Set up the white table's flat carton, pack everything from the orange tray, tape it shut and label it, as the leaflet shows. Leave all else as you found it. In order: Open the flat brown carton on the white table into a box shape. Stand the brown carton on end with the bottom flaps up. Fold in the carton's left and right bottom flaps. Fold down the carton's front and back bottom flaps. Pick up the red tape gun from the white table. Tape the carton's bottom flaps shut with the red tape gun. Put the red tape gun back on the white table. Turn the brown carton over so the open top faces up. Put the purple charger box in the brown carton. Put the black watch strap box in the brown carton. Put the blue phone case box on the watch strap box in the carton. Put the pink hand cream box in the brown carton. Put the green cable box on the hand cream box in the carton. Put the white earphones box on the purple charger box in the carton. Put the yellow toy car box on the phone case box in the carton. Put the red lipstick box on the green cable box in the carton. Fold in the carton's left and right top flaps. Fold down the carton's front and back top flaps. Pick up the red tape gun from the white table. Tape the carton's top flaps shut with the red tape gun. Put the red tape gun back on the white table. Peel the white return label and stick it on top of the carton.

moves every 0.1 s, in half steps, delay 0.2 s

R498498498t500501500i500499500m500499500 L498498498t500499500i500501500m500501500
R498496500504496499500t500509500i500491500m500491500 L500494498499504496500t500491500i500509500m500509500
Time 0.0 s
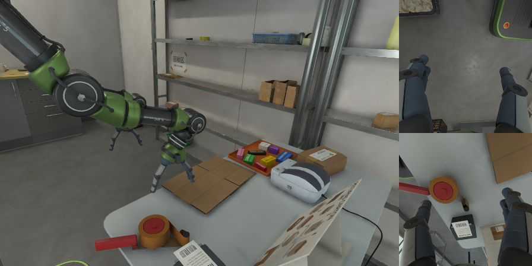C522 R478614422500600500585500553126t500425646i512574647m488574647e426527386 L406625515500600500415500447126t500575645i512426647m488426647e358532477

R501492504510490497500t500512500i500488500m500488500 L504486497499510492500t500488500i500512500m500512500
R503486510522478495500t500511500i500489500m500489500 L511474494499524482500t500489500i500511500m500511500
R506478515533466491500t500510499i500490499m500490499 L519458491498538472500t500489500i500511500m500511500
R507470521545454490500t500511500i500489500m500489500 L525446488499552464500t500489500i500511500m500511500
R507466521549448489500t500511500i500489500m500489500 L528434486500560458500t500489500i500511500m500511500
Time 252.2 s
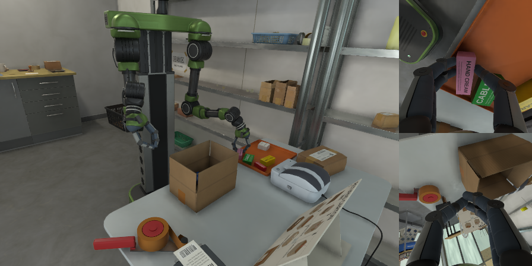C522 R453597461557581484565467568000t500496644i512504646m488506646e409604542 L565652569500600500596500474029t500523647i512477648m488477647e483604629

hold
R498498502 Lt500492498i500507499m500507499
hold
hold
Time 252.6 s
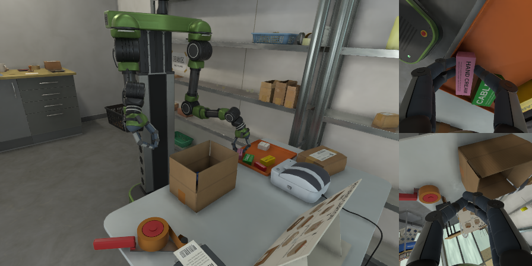C522 R453597461557581484565467568000t500496644i512504646m488506646e409604542 L565652569500600500596500474029t500522645i512476647m488477646e483604629

Li500506498
hold
L500500500
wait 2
Ri500499500 L500490500
L498474500
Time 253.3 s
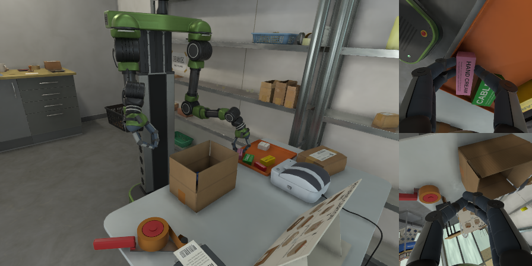C522 R453597461557581484565467568000t500496644i512504646m488506646e409604542 L565652569500600500596500474029t500523645i512477646m488477646e483604629

L498448500
Ri500498499 L495424497
L487408482
L474402461500502500500
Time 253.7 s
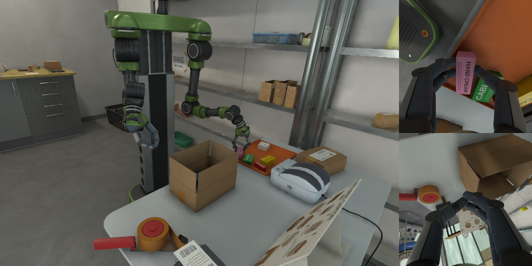C522 R453597461557581484565467568000t500496644i512504647m488506646e409604542 L565646568500600500596500474029t500523645i512477646m488477647e484604629

L458404433500504500500
L443408411500506500500
L433410394500508500500
L428412389500508502500
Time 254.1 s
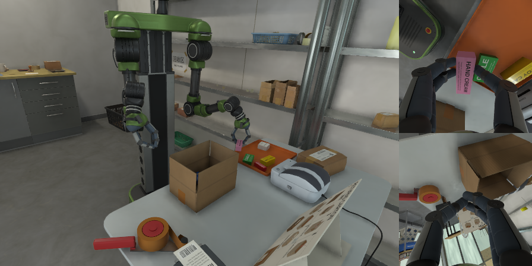C522 R453597461557581484565467568000t500496644i512504647m488506646e409604542 L560631560501600500596499472029t500523645i512477646m488477647e489605626

L425412385500508502500
L425412385500508502500
L425412385498510502500
L425412385498510502500
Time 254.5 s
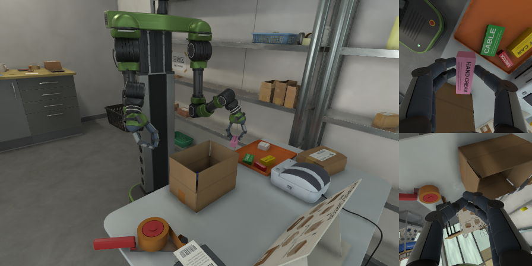C522 R453597461557581484565467568000t500496644i512504647m488506646e409604542 L549618542501600501595500468029t500523645i512477646m488477647e498605614

L425416385498510500500
L425420383500510500500
L424432379500512500500
L422442376500516502500
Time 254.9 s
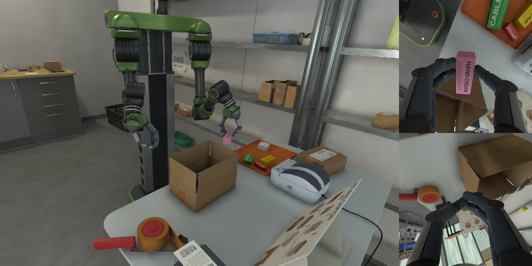C522 R453597461557581484565467568000t500496644i512504647m488506646e409604542 L537605524501600500593499463029t500523645i512477646m488477647e502602595

L421454372498518502500
L419466370498522502500
L421484368498524500500
L420500366498528500500
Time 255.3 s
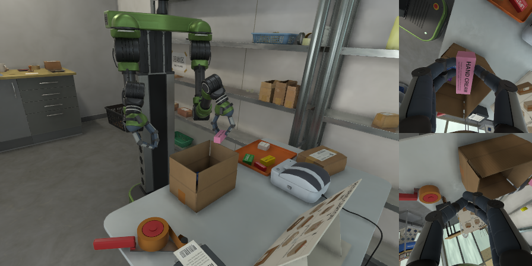C522 R453597461557581484565467568000t500496644i512504647m488506646e409604542 L525597503500600501589500454029t500523645i512477646m488477647e500595577

L422516366498530500500m500507497
L422524366498532500500
L425524369498532500500
L428520377498530500500
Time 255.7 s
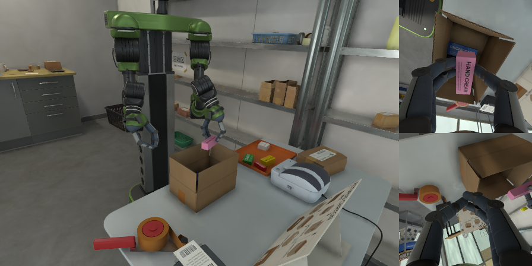C522 R452597461557581484565467568000t500496644i512504647m488506646e409604542 L512598482501600501581500441028t500523645i512477646m488477646e496588565

L441514399498524502500
L457510427498516502500
L476506459
L491502481496504501500
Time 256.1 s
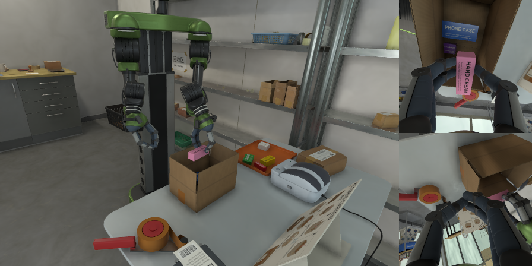C522 R452597461557581484565467568000t500496644i512504647m488506646e409604542 L502601464500600502572501430028t500523645i512477646m488477646e492580555

hold
hold
hold
hold
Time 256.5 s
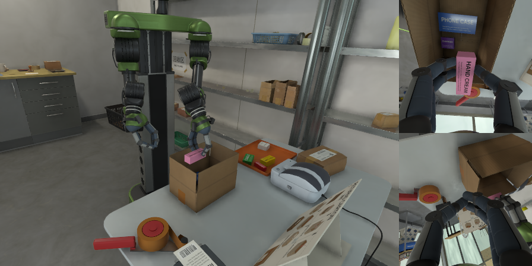C522 R453597461557581484565467568000t500496644i512504647m488506646e409604542 L501601462500600500570500429028t500523645i512477646m488477646e492579554

hold
L501498504
L503498506
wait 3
L500498502
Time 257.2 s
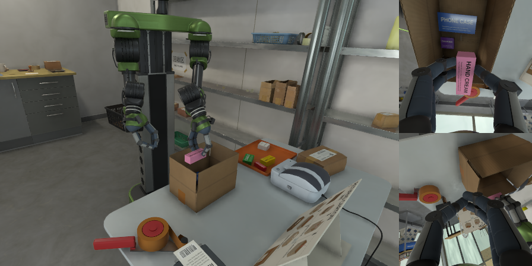C522 R452597461557581484565467568000t500496644i512504647m488506646e409604542 L501601462500600500570500429028t500523645i512477646m488477646e492579554

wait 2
Ri500498499 L498528502
L498562500
L498596502
L498612502
L498618502
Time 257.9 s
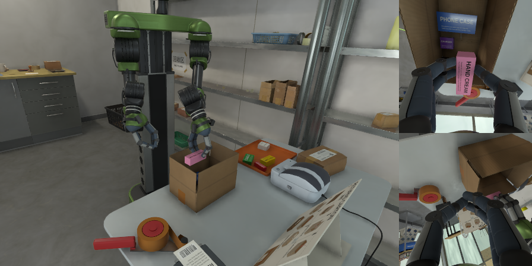C522 R452597461557581484565467568000t500496644i512504646m488506646e409604542 L501607462500600500570500429028t500523645i512477646m488477646e492581556

L501622504
L501622504
L501624504
L500618502
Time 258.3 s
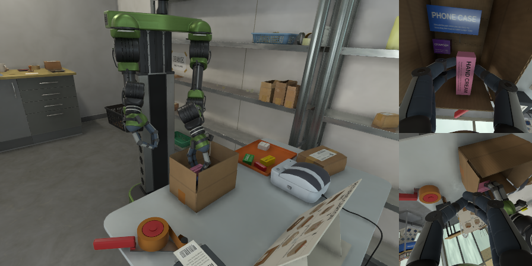C522 R452597461557581484565467568000t500496644i512503646m488506646e409604542 L501625461500600500570500429028t500523645i512477646m488477646e492584559

L501608504
L501584504
L501560504
L500536502
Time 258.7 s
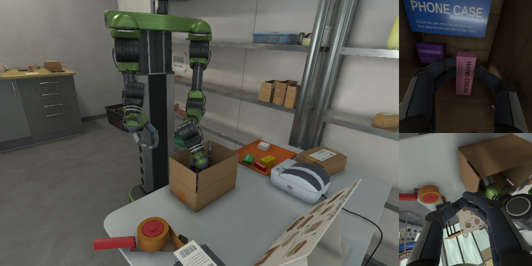C522 R452597461557581484565467568000t500496644i512503646m488506646e409604542 L501644461500600501570500429028t500523645i512477646m488477646e492585560

L500522502
L500510502
Lt500494499i500504499m500505499
L500500502t500498500i500501500m500502500
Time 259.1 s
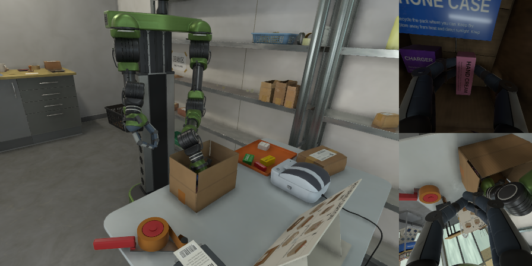C522 R452597461557581484565467568000t500496644i512503646m488506646e409604542 L501651462500600500570500429028t500523645i512477646m488477646e492584560

Lt500501500i500499500m500499500
Lt500502500i500498500m500498500
Lt500503500i500497500m500497500
Lt500504500i500496500m500496500
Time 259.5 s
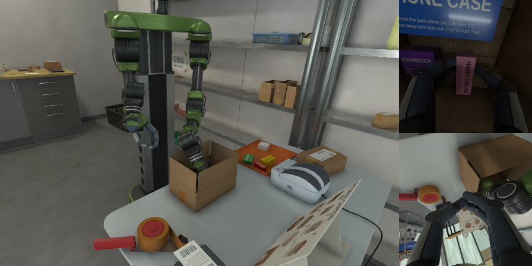C522 R452597461557581484565467568000t500496644i512503646m488506646e409604542 L501651462500600500570500429032t500525646i512475647m488476646e492584560

Lt500505500i500496500m500496500
hold
Lm500498500
hold
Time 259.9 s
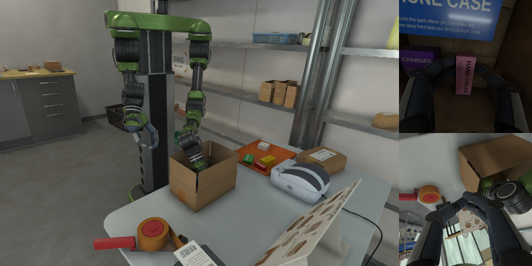C522 R452597461557581484565467568000t500496644i512503646m488506646e409604542 L501651461500600500570500429040t500529646i512472647m488472646e492584560

Lt500501500
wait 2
L500482502
L500460502
L500420502
L501386504
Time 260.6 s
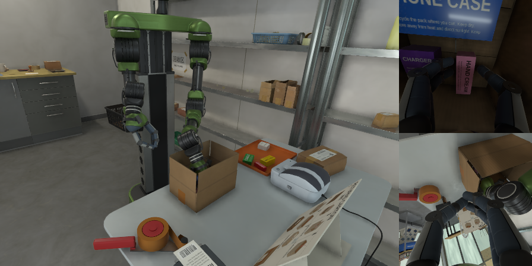C522 R452597461557581484565467568000t500496644i512503646m488506646e409604542 L501649461500600500570500429043t500531646i512471647m488471646e492584560

L501358504
L501344504
L500336502
L503338506t500504500i500496500m500496500
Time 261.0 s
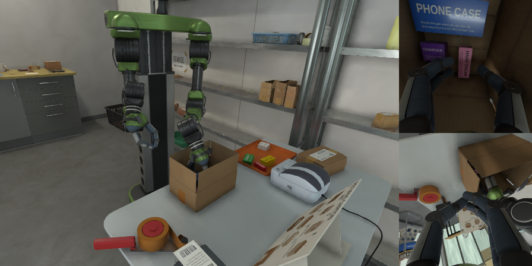C522 R452597461557581484565467568000t500496644i512503646m488506646e409604542 L501633461500600500571500429043t500531646i512471647m488471646e492585561

L515358522t500512500i500487500m500487500
L533390548502498500500t500512500
L558430581502496500500
L578466608502494500500
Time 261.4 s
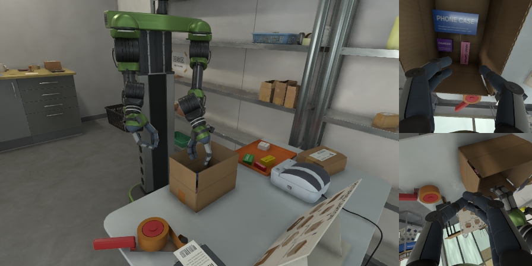C522 R452597461557581484565467568000t500496644i512503646m488506646e409604542 L502607464500600500571499429061t500540646i512462647m488462646e493582557

L591488627500492500500
L598498634500492500500
L598500636500492500500
L598504636502492500500
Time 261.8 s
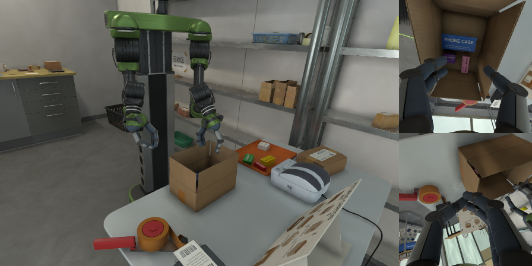C522 R453597461557581484565467568000t500496644i512503646m488506646e409604542 L515603481500600499573499432068t500543646i512458647m488458646e498590568

L598508634502490500500
L599514631502490500500
L599526627502488500500
L600540623502486500500
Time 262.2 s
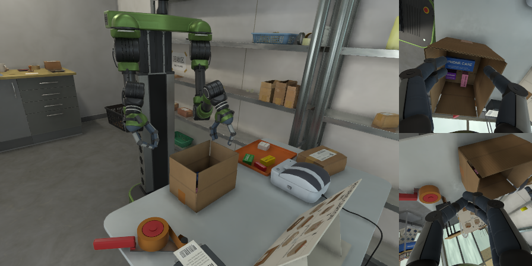C522 R453597461557581484565467568000t500496644i512503646m488506646e409604542 L531604502500600500576500435068t500543646i512458647m488458646e503597583

L599554617500484500500
L599566611500482500500
L595580604500480500500
L594590596502478500500
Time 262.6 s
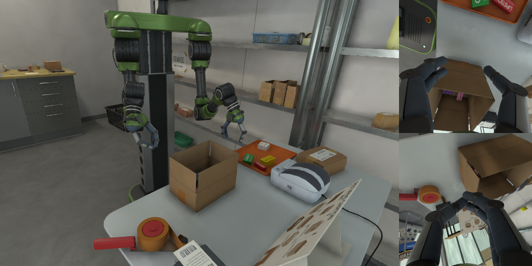C522 R453597461557581484565467568000t500496644i512503646m488506646e409604542 L547611520500600500581500442068t500543646i512458647m488458646e504602597

L592598592502478498500
L592602590500478498500
L589600588500478498500
L585592585500480498500
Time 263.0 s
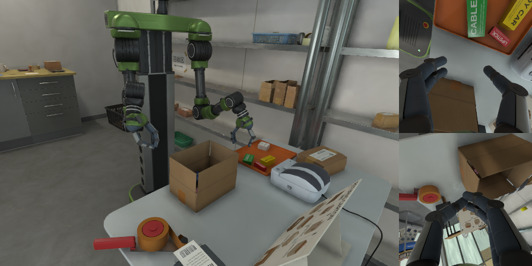C522 R453597461557581484565467568000t500496644i512503646m488506646e409604542 L562626535499600500588501452068t500543646i512458647m488458646e502604609

L569574571500484498500
L550554554500488498500
L529530532
hold
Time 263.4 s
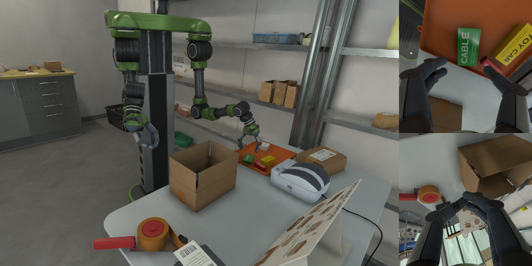C522 R453597461557581484565467568000t500496644i512503646m488506646e409604542 L573638546499600500591500460068t500543646i512458647m488458646e500605613

hold
L500500502
hold
hold
hold
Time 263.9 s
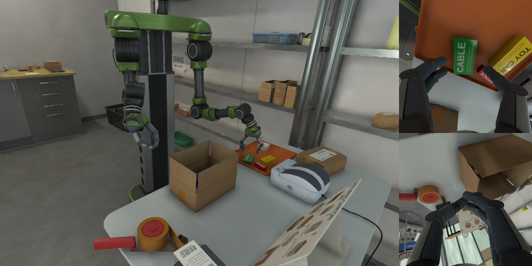C522 R453597461557581484565467568000t500496644i512503646m488506646e409604542 L576641548500600500592500462068t500543646i512458647m488458646e500605615

hold
L498498500
L498498498
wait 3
L498508502
L497520505
L495540505500498500500
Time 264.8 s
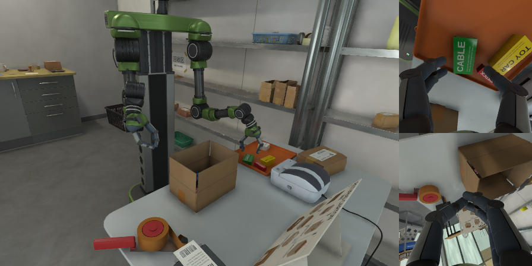C522 R453597461557581484565467568000t500496644i512503646m488506646e409604542 L576641548500600500592500462068t500543646i512458647m488458646e500605614

L495556505
L495560505
L497554505
L496540503
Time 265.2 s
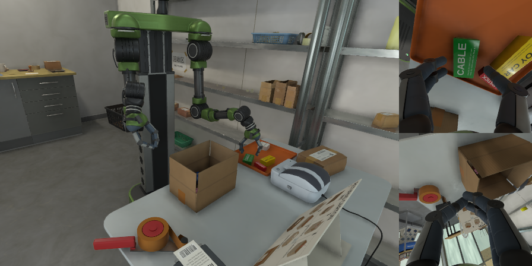C522 R453597461557581484565467568000t500496644i512503646m488506646e409604542 L575647548500600500593500462068t500543646i512458647m488458646e498605616

L498528502
hold
hold
hold
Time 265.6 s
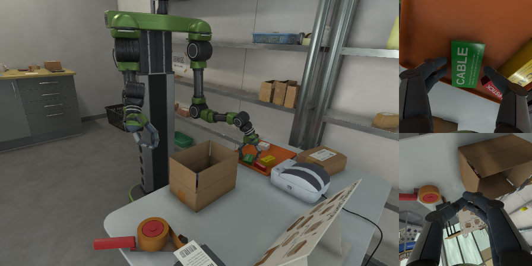C522 R453597461557581484565467568000t500496644i512503646m488506646e409604542 L575654549500600500593500462068t500543646i512458647m488458646e498605617

Lt500496500i500504500m500504500
Lt500488500i500512500m500512500
Lt500488500i500512500m500512500
Lt500488500i500512500m500512500
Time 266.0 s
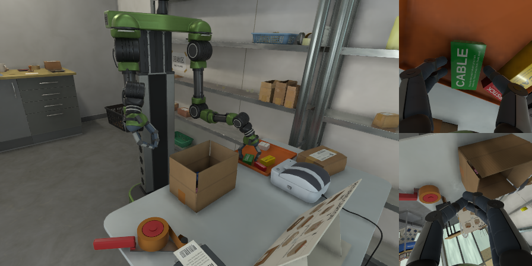C522 R453597461557581484565467568000t500496644i512503646m488506646e409604542 L575654549500600500593500462060t500539646i512462647m488462646e498605617

Lt500499500i500501500m500500501
Lt500496499i500502500m500501500
Lt500493498i500504499m500504499
Lt500491497i500506498m500506498
Lt500492498
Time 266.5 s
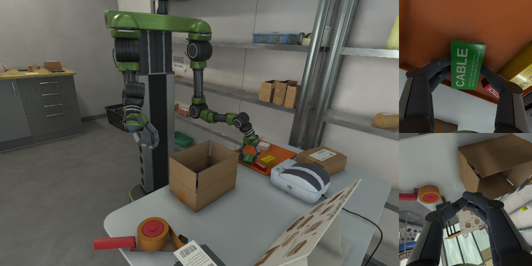C522 R453597461557581484565467568000t500496644i512503646m488506646e409604542 L575654549500600500593500462050t500534646i512467647m488467647e498605617

Lt500491498i500508498m500508498
Lm500508499
Li500508499
hold
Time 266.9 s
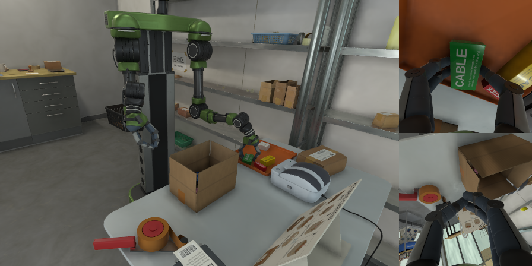C522 R453597461557581484565467568000t500496644i512503646m488506646e409604542 L575654549500600500593500462048t500532645i512467646m488468646e498605617

hold
L498488500
L498474500
L498448500
L497424496
L490408483500502500500
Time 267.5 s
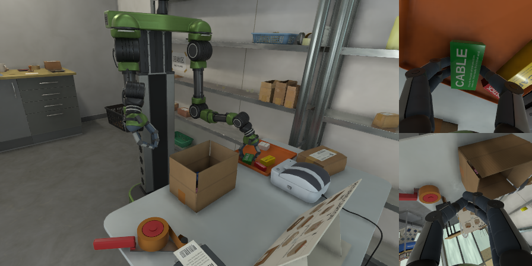C522 R453597461557581484565467568000t500496644i512503646m488506646e409604542 L575653549500600500593500462047t500532645i512468646m488468646e498605617

L479400463500506500500
L463400437500510500500
L449402412500514502500
L441404397500516502500
